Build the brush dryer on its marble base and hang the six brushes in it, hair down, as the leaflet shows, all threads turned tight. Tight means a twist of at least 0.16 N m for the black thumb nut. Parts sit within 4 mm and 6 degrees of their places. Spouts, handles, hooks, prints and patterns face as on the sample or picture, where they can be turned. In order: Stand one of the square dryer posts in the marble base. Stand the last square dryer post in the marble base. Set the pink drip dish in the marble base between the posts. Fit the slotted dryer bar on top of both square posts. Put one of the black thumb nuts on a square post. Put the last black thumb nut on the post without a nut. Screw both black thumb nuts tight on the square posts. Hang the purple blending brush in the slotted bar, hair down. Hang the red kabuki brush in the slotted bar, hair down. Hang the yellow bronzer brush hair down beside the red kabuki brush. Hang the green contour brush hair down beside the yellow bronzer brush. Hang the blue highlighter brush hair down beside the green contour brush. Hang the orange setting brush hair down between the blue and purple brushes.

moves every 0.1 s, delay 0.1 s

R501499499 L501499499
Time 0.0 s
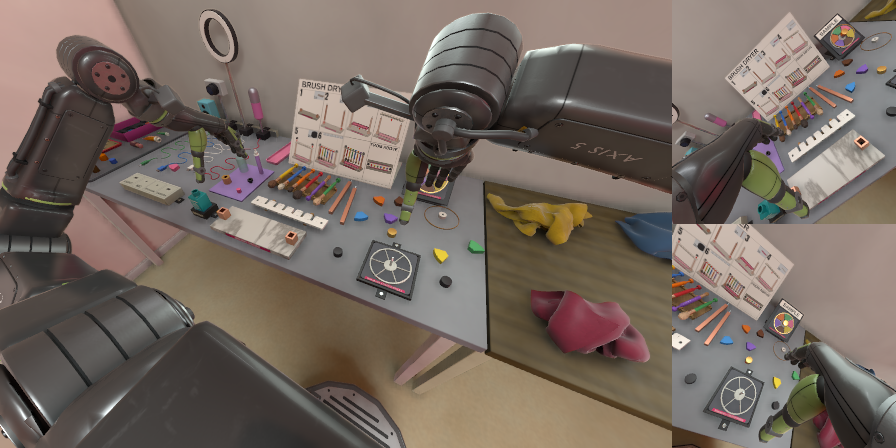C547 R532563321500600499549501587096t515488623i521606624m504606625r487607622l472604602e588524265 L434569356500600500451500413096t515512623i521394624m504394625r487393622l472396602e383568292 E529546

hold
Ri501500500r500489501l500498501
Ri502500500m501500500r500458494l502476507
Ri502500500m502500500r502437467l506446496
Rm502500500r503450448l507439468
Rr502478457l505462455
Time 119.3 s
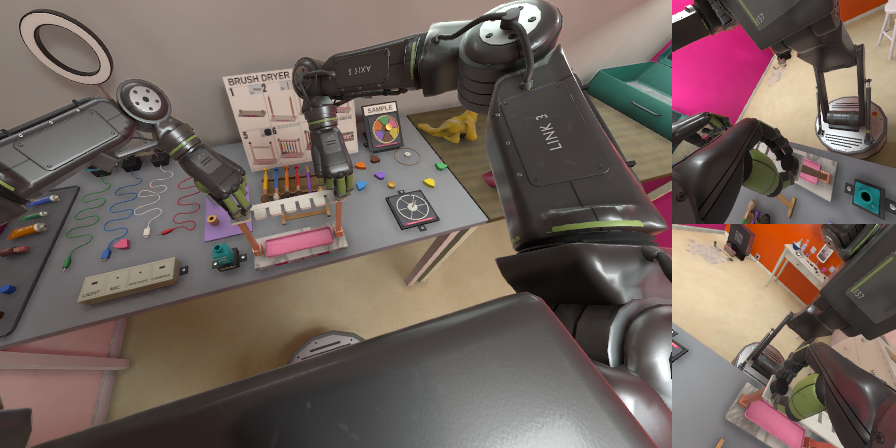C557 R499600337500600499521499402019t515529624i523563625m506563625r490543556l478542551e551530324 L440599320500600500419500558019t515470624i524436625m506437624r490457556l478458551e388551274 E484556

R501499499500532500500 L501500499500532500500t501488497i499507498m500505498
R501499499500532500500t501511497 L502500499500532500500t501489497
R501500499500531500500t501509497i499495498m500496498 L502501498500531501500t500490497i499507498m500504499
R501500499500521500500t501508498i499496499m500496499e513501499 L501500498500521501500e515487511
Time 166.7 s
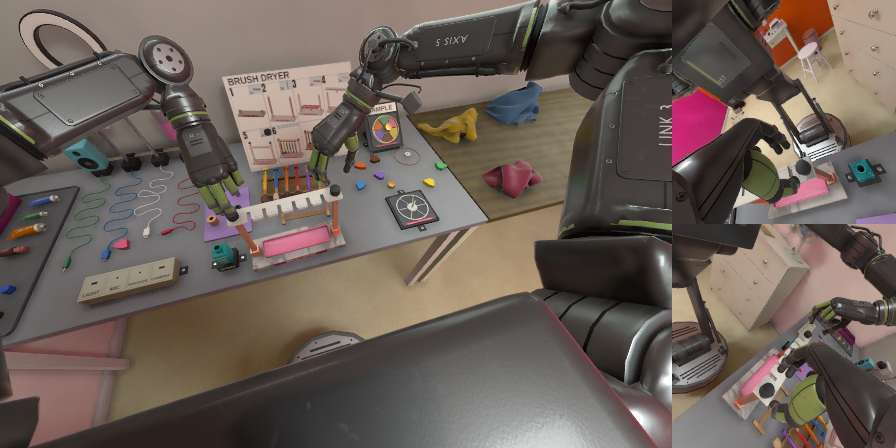C557 R497589338500600499416499446042t515518624i524575625m506576625r490540566l479539560e576522316 L439588319500600500456500590042t515482624i523425626m506425625r490460566l479461560e395541279 E484556

R499498498500489500500t500500501i499499500m500500501r500501500l500501500 L500499499500491500500t500499500i500501500m500501500r500500499
R499499499500475500500t501511499i499494499m500495499r500501499l500500499 L499499499500480500500t500492499i500504499m500504499r500500499
R500499499500462500500t500499500i500500501m500500501r500500501l500500501 L498499499500471500500t500502500i501500500m501500500r500500501e482499484
R499499498500457500500t500498500 L498498499500467500500r500500501l500500501
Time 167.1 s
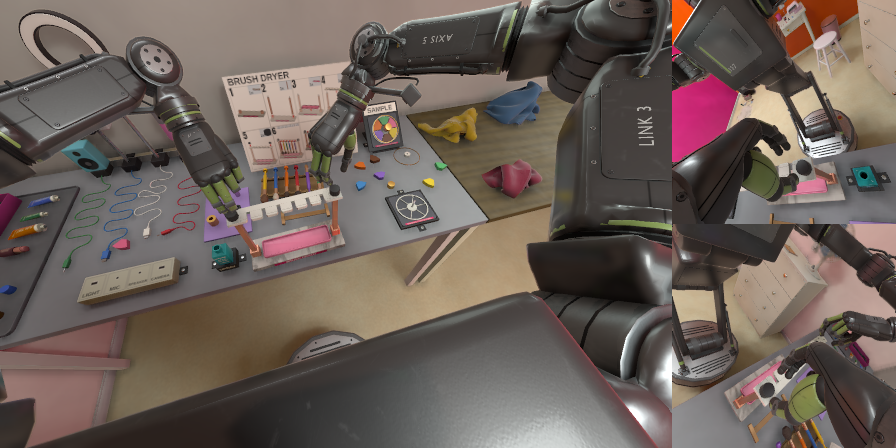C557 R497589338499600500434499425032t515525624i523571625m506573625r490541565l479539559e572524318 L439589319499600500438500578033t515476624i523428625m506428625r490460565l479461559e392542278 E484556

R499499498500456499500 L499498499500466500500m500498501
R500499498500455499500e457504508 L500498498500466499500e479499477
R500498498500456500500 L500498498500466499500
R500499499500456500500 L500498499500466500500
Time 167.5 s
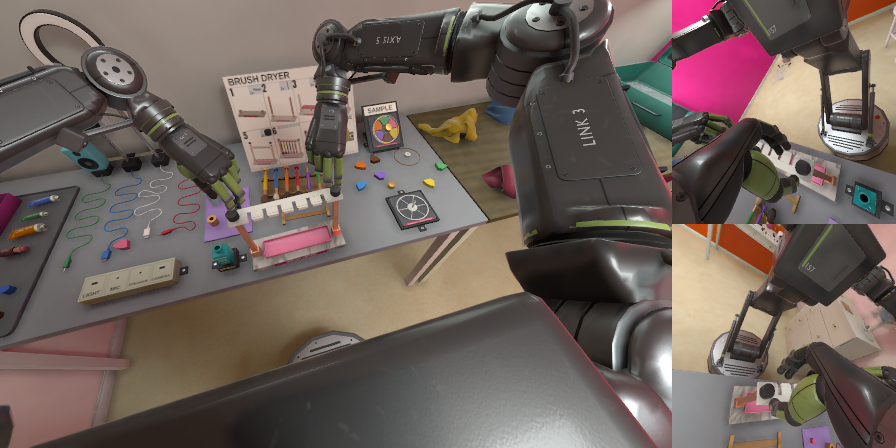C557 R497589338500600499494499400038t515521624i523573626m506574626r490540566l478539560e557528322 L439589319500600499408500538038t515480624i524427625m506426626r490460566l479461560e383541268 E484556

R501500499500456500500 L500500499500466500500e483496475
R501500499500456500500 L500500499501466500500
R501499499501460500500 L501499499501469500500
R501499499501476499500 L502498499500481500500
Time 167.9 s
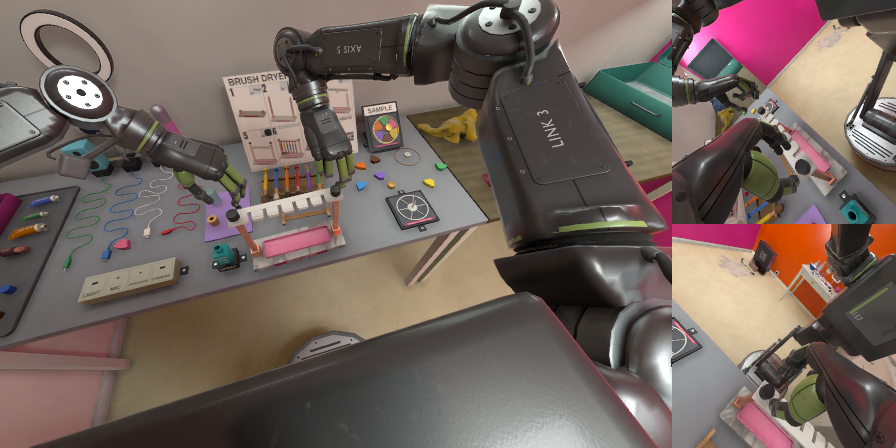C557 R497589338499600499561500421038t515521624i523573626m506574626r490540566l478539560e543528323 L439589319500600500401500483038t515480624i524427625m506426626r490460566l479461560e375539255 E484556

R501499499500492499500
R502500500
hold
hold
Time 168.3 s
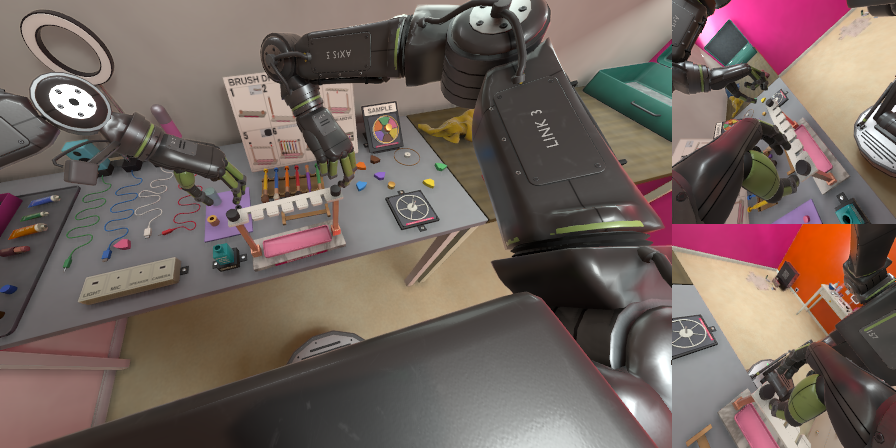C557 R497589338500600499567499426038t515521624i523573626m506574626r490540566l478539560e541528322 L439589319500600500403500477038t515480624i524427625m506426626r490460566l479461560e374538254 E484556

hold
hold
R501499498 L501499499
hold
